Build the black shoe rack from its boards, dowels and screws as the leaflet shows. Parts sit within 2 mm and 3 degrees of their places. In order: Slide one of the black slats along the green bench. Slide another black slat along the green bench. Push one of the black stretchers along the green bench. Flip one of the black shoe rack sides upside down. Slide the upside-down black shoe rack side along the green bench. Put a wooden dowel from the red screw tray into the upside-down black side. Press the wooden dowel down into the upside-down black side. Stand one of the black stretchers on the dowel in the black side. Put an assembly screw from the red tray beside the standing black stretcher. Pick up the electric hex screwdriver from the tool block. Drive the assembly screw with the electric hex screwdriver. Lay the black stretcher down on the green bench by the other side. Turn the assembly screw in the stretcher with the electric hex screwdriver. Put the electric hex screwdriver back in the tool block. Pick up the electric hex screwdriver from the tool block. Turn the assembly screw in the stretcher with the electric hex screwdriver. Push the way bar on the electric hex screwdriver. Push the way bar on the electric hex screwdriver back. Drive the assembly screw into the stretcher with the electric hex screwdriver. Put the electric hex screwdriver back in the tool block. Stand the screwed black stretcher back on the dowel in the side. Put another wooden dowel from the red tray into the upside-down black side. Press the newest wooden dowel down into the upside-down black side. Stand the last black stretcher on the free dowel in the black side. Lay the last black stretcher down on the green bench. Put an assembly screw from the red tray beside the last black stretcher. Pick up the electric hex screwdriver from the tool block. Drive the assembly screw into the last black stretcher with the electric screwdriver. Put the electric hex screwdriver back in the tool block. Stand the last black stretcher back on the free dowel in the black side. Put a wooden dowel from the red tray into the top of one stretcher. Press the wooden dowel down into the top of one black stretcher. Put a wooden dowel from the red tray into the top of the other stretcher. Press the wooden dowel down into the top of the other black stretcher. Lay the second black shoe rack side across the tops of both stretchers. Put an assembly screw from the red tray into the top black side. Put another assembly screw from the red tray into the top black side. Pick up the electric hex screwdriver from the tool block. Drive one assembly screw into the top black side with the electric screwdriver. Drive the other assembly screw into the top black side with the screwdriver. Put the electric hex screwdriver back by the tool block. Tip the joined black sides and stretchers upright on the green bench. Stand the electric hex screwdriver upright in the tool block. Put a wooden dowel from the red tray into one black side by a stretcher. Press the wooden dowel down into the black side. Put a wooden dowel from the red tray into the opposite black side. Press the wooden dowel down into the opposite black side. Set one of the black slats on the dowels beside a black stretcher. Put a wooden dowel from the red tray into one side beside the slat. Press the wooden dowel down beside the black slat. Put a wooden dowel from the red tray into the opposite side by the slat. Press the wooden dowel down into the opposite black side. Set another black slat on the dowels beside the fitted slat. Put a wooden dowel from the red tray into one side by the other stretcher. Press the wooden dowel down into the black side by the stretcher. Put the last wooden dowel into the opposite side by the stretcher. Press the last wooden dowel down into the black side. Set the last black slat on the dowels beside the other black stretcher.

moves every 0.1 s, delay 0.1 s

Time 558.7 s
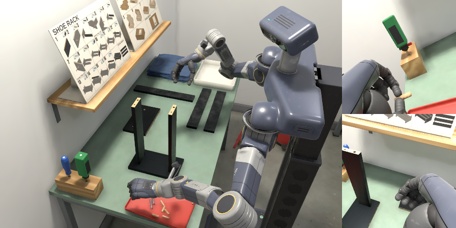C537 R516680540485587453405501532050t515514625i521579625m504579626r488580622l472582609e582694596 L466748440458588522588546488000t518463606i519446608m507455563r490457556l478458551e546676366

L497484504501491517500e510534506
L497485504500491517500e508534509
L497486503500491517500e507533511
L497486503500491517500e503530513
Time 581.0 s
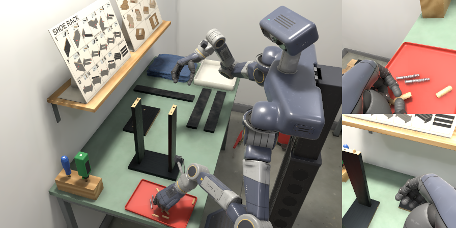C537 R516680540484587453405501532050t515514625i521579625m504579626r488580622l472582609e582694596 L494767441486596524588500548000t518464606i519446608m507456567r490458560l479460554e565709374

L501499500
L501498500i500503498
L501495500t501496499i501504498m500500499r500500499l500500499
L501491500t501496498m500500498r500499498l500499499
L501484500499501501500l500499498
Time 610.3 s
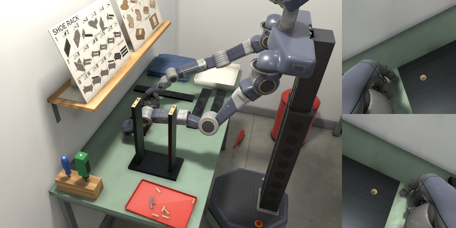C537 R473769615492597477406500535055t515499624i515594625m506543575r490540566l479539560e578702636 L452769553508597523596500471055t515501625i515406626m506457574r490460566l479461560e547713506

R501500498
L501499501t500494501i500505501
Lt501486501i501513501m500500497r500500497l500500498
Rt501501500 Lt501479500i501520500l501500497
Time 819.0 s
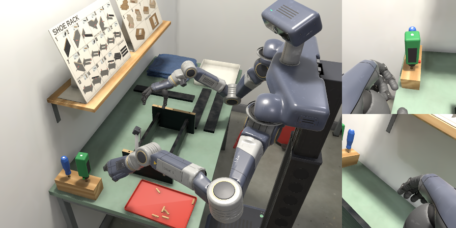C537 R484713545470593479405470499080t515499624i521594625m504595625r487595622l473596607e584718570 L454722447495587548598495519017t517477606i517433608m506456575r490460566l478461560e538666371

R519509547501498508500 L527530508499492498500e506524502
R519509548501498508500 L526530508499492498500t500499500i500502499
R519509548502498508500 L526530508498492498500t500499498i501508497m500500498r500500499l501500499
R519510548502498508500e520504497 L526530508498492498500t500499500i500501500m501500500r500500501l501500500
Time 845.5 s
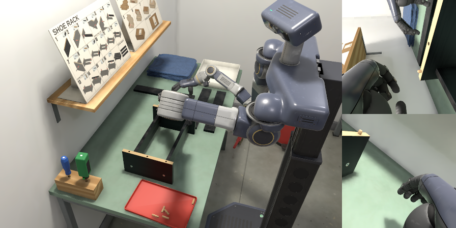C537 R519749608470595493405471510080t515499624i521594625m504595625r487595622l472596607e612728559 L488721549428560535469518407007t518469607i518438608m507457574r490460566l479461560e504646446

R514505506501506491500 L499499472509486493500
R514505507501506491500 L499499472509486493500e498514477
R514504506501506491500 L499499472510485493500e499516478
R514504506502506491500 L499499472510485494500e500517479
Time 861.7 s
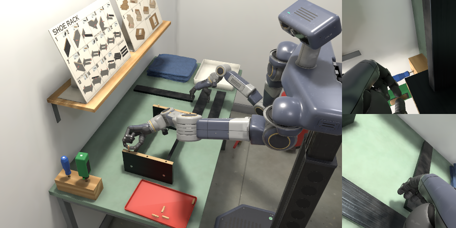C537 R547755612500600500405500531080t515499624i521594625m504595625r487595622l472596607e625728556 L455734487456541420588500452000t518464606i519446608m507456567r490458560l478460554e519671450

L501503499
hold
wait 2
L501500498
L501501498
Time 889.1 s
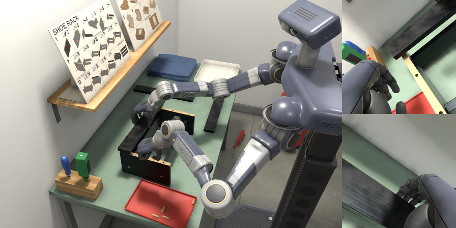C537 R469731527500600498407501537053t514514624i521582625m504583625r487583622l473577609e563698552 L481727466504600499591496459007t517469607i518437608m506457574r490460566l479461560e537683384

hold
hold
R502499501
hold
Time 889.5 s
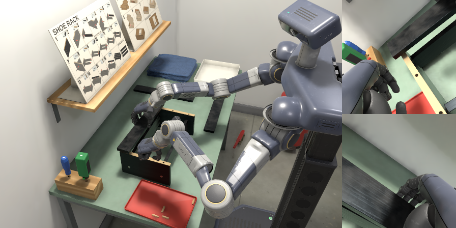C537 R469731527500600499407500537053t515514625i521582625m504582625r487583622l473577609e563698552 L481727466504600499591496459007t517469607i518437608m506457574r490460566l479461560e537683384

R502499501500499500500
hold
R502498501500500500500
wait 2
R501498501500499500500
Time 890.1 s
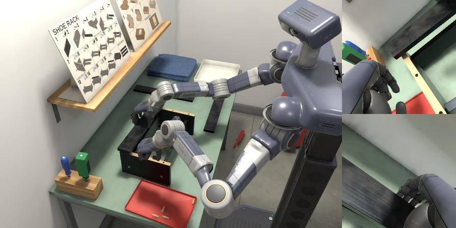C537 R469731527500600499407500537053t515514625i521582625m504582625r487583622l473577609e564698552 L481727466504600499591496459007t517469607i518437608m506457574r490460566l479461560e537683384

R501497501500498500500
hold
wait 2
R502499500
R502500500499499500500
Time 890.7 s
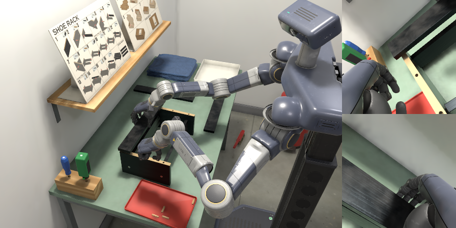C537 R469731527500600499406501535053t515514625i521582625m504582625r487583622l473577609e564698553 L481727466504600499591496459007t517469607i518437608m506457574r490460566l479461560e537683384

R502501500
R501502501
R501502501
R502502500
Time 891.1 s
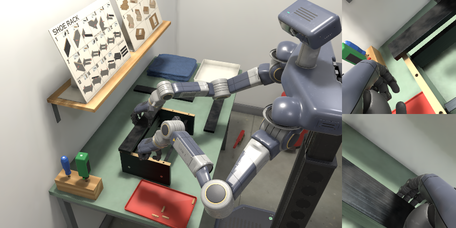C537 R469732527500600498406501534053t515514625i521582625m504582625r487583622l473577609e564699553 L481727466504600499591496459007t517469607i518437608m506457574r490460566l479461560e537683384

R502502500
R502503500
R502505500
R502506500
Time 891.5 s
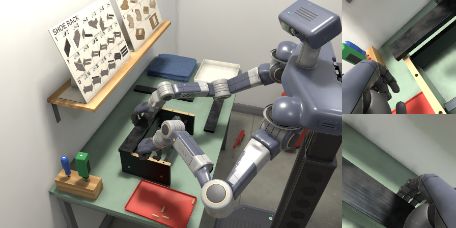C537 R469733527500600498406500534053t515514625i521582625m504582625r487583622l473577609e564699553 L481727466504600499591496459007t517469607i518437608m506457574r490460566l479461560e537683384

R502506500
hold
hold
R501499501500500500500
hold
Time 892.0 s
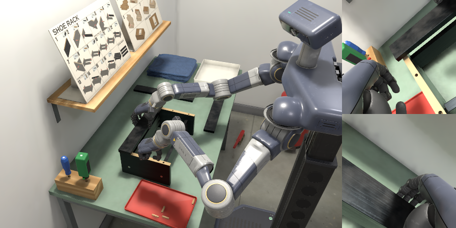C537 R469733527500600498406500534053t515514624i521582625m504582625r487582622l473577609e564699553 L481727466504600499591496459007t517469607i518437608m506457574r490460566l479461560e537683384

hold
L502499500
R502498500
hold
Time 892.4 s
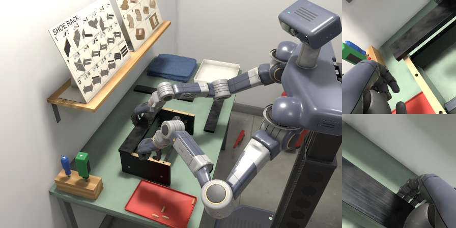C537 R469733527500600498406500534053t515514625i521582625m504582625r487582622l473577609e564699553 L481727466504600499591496459007t517469607i518437608m506457574r490460566l479461560e537683384

hold
hold
R501499500t503540488i499477496m501487497r501494499 L498499503t500499499i500501499
Rt501512499i500493500m500496500r500498500 L493500507500501500500t501495498i501506498m500500499r500500499l500500499
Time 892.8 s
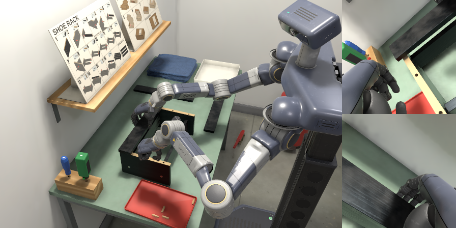C537 R469733527500600498406500534053t515514625i521582625m504582625r487582622l473577609e564699553 L481727466504600499591496459007t517469607i518437608m506457574r490460566l479461560e537683384

Rt500499500i500501500m500501500r500501500l500501500 L488500511501503501500t500498500i500502500m500499500r499500500l500499500
Rt500498500i500502500m500502500r500502500l500503500 L485501512501504501500t501494498i501506497m500499499r500500499l500500499
Rt500498500i500503500m500503500r500504500l500504500 L483501513500504501500t500501501i500499501m500500501r500500501l500500501
Rt500497499i500504500m500504500r500505500l500506500 L483501514500503501500m500500501
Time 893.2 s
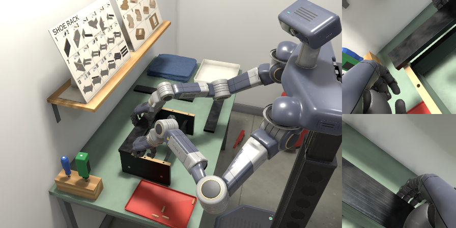C537 R469733527500600498406500534059t515511625i521584625m504584626r487584622l472579609e564699553 L475728471503600499589497455001t518465605i519442606m506456573r490460565l479461559e534683388

R502500501t500486499i500512500m500511500r500512500l501509500 L483501515501503501500
R502499501t500490500i500509500m500508500r500508500l501508500 L483501514500504501500e488495516
R502494501t500495500i500503500m500503500r500502500 L483500514500504501500i500499500e488493516
R502489501t500502500i500496500m500497500r500497500l500503499 L483500514501503502500
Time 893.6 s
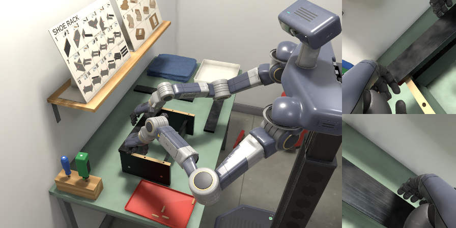C537 R469733527500600498406500534079t515500624i521595626m504594626r487595622l473590609e564699553 L467729477502600499587497450004t518467606i518440608m506456574r490460566l479461560e528682395

R504483505l499503499 L483501513501503502500
R508480510t500502500 L485501513500504501500
R514487519 L486500512500503501500
R520495529 L488500511501503501500
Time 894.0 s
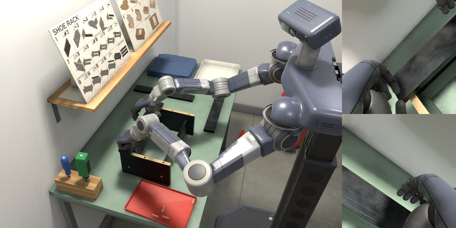C537 R471726530499600498406500534073t515503624i521590626m504590626r487591622l473591609e564698555 L459729483501600500584499446004t518467606i518439608m506456574r490460566l479461560e525681402

R525499536 L490501510
R528499541 L491503508500502501500
R529500542501500499500e526511523 L494505506
R529500542 L497507503
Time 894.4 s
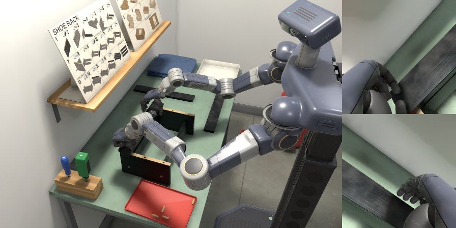C537 R482725547499600498406500535072t515503624i521590626m504590626r487591622l472591609e574704563 L454731487500600500582500443005t518467606i518439608m506456574r490460566l479461560e522681408

R527499539 L499506501
R525499535 L501505500
R519502526
R513506518
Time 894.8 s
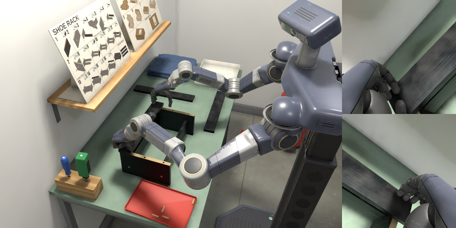C537 R493725563500600499406500535072t515503624i521590626m504590626r487591622l472591609e585709570 L453733487500600500582500443004t518467606i518439608m506456574r490460566l479461560e522682409

R507508510 L501500499
R503507503
R501504500501500500500
Li499500500
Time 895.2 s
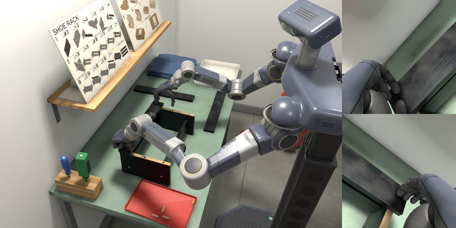C537 R495728567500600499406500534072t515503624i521590626m504590626r487591622l472591609e590711571 L453733487500600500582500443004t518467606i518439608m506456574r490460566l479461560e522682409

hold
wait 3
R500500498
hold
hold
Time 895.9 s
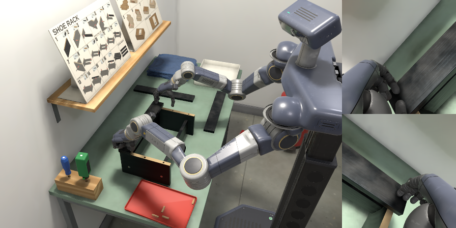C537 R495729567500600500406500534072t515503624i521590626m504590626r487591622l472591609e590712571 L453733487500600500582500443004t518467606i518439608m506456574r490460566l479461560e522682409

hold
R501501500 L501501500
R501503500 L501504500i499499501
R501506500 L501507500
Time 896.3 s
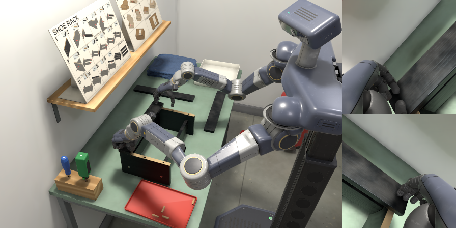C537 R495729566500600500406500534072t515503624i521590626m504590626r487591622l472591609e590712571 L453733487500600500582500443004t518467606i518440607m506456574r490460566l479461560e522682409

R501507500 L501509500
R501509500 L501511500
R501511500 L501513500
R501512500 L501514500
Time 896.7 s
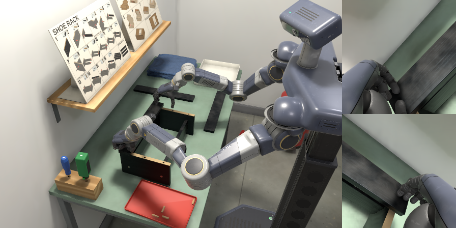C537 R495731566498600500406498534072t515503624i521590626m504590625r487591622l472591609e591713570 L453735487499600501582501443004t518467606i518440607m506456574r490460566l479461560e523683410

R501514500 L501516500i499498502
R500516500 L501518500
R500518500 L501520500i499498503
R500520500i501500499 L501522500t500498501i500501501r500500499l500500499
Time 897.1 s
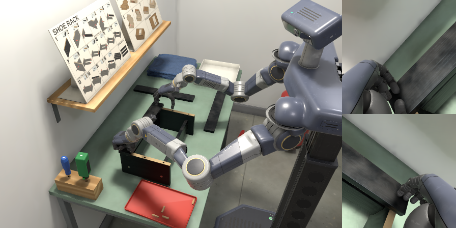C537 R495732566496600501406496534072t515503624i521590626m504591625r487591622l472591609e591714569 L453735487498600502582502443003t518466604i518439606m506456574r490460566l479461560e523684410

R500522500 L501523500498501498500t501494499i501506499m500500497r500500497l500500497
R500524500i501500500 L501525500t501489496i502510496l501500497
R500525500 L501525500t502489496i502511496m500500497r500500497
R500526500m499500503 L501524500t502493499i501506500m500500497r500500497l501499497
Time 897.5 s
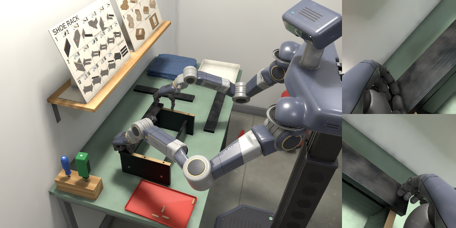C537 R495732566493600502406493534072t515503624i521590624m504590624r487591622l472591609e593715569 L453737487498600502582503443000t517459601i520446602m506456572r490460564l479461557e523685410

R500527500 L500525500t501498501i500502502m500500497
R500528500i501500501 L500526500t500501502i499500503m500500497r500500497
Lt500503503i499498504m500500497r500500497l500500498
Rm499500504 Lt500504504i499497505m500500497l500500498
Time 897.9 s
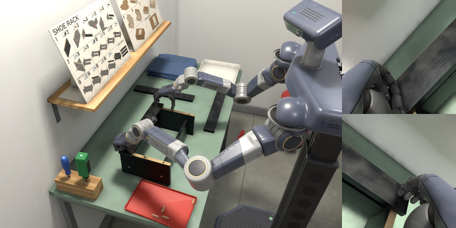C537 R495732566492600503406491534072t515503624i521590625m504591624r487591622l472591609e593715568 L453737487497600502582504442000t517458601i520446602m506456568r490460560l479460555e523685411

Lt501505504i499496505m500500497r500499498l500500498
Lt500506505m500499498l500499499
Ri502500501 L500526500i498494506m500500501r499498500l500499501
R500529500 L500527500t500507505m500500503r499499502l500500502
R500530500m500500504 L500528500m500501504r500500503l500501503
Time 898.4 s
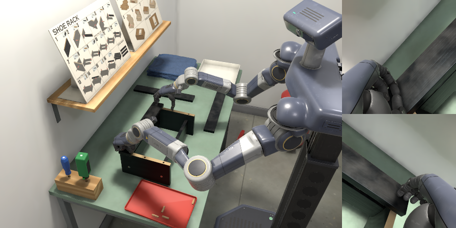C537 R495732566491600503406491534072t515503624i521590626m504590624r487591622l472591609e594716568 L453737487497600502582504442000t517459601i520446601m507456566r490458558l479459553e523685411

R499531501 L500529500m500500504r500501503
Lr500501503l501501502
Rm499501504 L500529500m500500502
R500532500i502501500 L500530500m500500502r500500502l500500501
Li498493506l500500501
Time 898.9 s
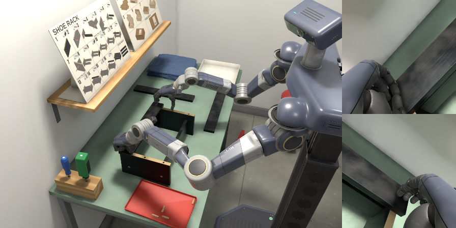C537 R495732566490599504407490534071t515503624i521590626m504590625r487591622l472591609e594716568 L453737487497600502582504443000t517459601i520447601m507457571r490460563l479461557e523686411

hold
hold
R499524501t500496500i500505499m499507504r500503499l500505498 L500518499t500507505m500500501r500500501l500500501
R499515501m499508504 L501506499t500508506i498492506m500500502
R498502502i499505500 L503488495499499497500t500509505i498492506r500500502l500500502
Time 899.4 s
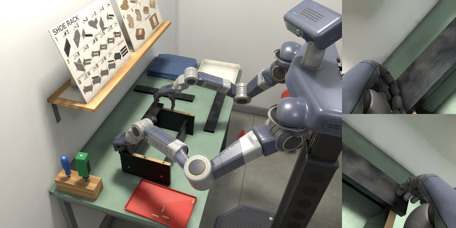C537 R495732566492600503406492534075t515501624i522593625m504589625r487593622l472594608e593716568 L454737487499600501582502442000t517460602i519445602m507457572r490459564l478461558e523685411

R501490504496499493500i499501500m499511503 L507470487501498498500m499500502e502487480
R509483509496498499500i499499500m499512502 L517465476504497498500e509489467
R518480513495497506500m500503499 L529473465505496497500
R524486513495496510500m501497498 L536483457506495496500
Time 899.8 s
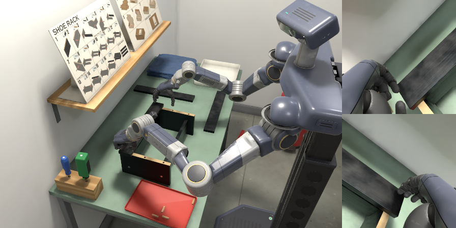C537 R496727569495600499405496532083t515499624i521595625m503600628r487594621l472596607e592713570 L458727480503600504584500446006t517468606i518438608m506457574r490459566l478461560e525682402

R523494514496495511500m501495497 L536492455507494495500
R519500515496495511500 L533499456508494494500e538514462
R518502515496496511500 L532501457507494494500e541513465
R519501515496496511500 L532501456507494495500e545514469
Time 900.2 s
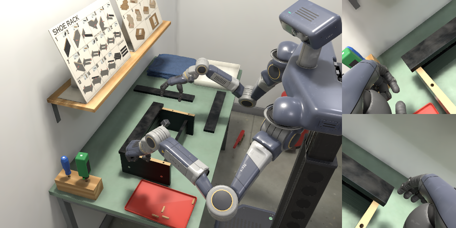C537 R504725575478597492405481526080t515499624i521595625m504595625r487594621l472596607e605720568 L473723461508598515588500453007t517469606i518437608m506457574r490459566l478461560e540687383

R520500515496496511500 L533503456507495495500
R521503515496496511500 L532513460506495495500
R521509514497496511500 L528527466505496496500
R519520513497496510500 L520540476504498497500e539523500
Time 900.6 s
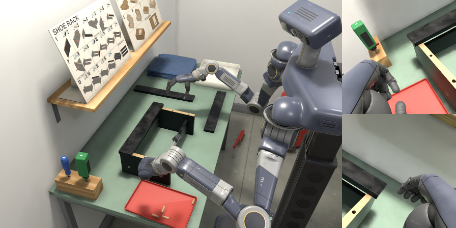C537 R512725581463592484408467522080t515499624i521595625m504595625r487594621l472596607e616726561 L487727443513596526592498461007t517469606i518437608m506457574r490459566l478461560e561695372

R517530511497497508500 L512549485502499498500e529521506
R513535507498498505500 L508553489e523521510
R510536504 L508552491500499499500e520520511
R508532502500499501500 L508547492e517516511
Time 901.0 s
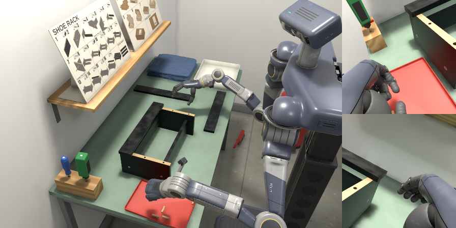C537 R518738585454587479411458520080t515499624i521595625m504595625r487594621l472596607e622730549 L492749436515595529593497462007t517469606i518437608m506457574r490459566l478461560e576705374

R508527501500499502500 L507540493501499500500e513513510
R506520501 L505530494
R504514501 L504519496
R502507501 L502509499
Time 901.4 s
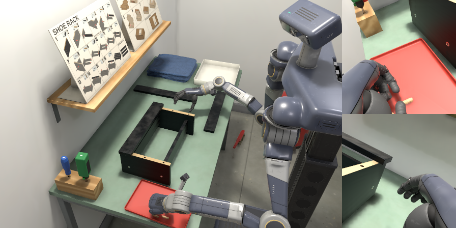C537 R521748586453586479412456519080t515499624i521595625m504595625r487594621l472596607e624731544 L494764434515594530593497463007t517469606i518437608m506457574r490459566l478461560e582711378

L501503500
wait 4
L501499501
hold
hold
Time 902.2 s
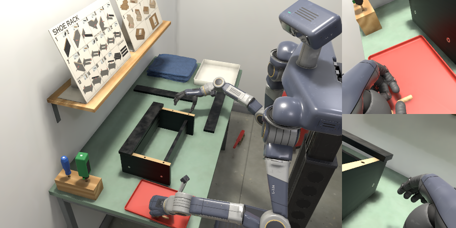C537 R521750586453586479412457519080t515499624i521595625m504595625r487594621l472596607e624732543 L494766434515594530593497464007t517469606i518437608m506457574r490459566l478461560e583712379

hold
L501502500
L500506500
L500509500501500501500
L500511500
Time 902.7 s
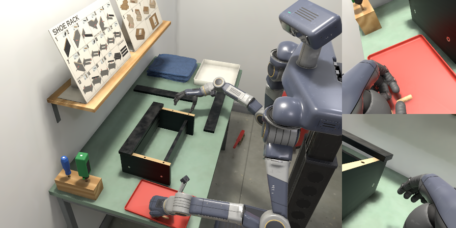C537 R521750586453586479412457519080t515499624i521595625m504595625r487594621l472596607e624731543 L494767434515594530593497463007t517469606i518437608m506457574r490459566l478461560e583712379

L500511500501500502500
L500509500
L500506500
L501503500
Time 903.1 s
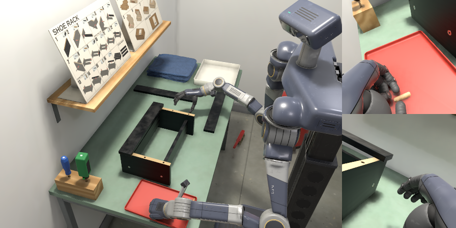C537 R521750586453586479412457519080t515499624i521595625m504595625r487594621l472596607e624732543 L494772434513594532593499463007t517469606i518437608m506457574r490459566l478461560e584714381

hold
hold
hold
Lt500496500i500504500
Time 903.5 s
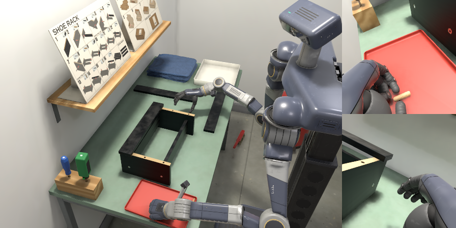C537 R521750586453586479412457519080t515499624i521595625m504595625r487594621l472596607e624731543 L494772434513594532593500463007t517469606i518438608m506457574r490459566l478461560e584714382

hold
Lt500496500i501505500
Li501505500
Lt500498500
